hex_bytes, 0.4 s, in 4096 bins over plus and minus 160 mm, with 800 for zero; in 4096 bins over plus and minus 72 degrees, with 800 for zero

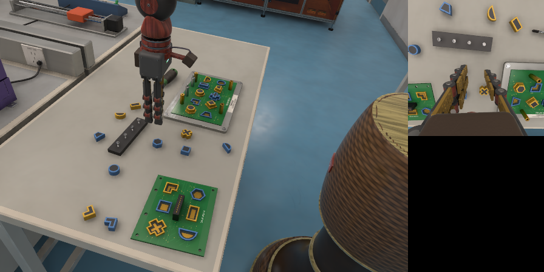R -77 449 607, 0 100 1, 19 -1 98, 36. Camera 531, 7 65 76, 99 -11 0

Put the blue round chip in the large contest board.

9B52ED8C0800800800BA4
